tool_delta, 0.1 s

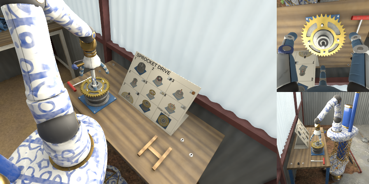R -200 582 655, 1 100 -1, -21 1 98, 142, tips 0 -82 147, 71 41 147, -72 41 147. Base. Camera 756, 5 72 69, 100 -7 0

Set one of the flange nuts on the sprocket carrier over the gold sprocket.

R500500490t500505500i495497500m505497500 B500500500
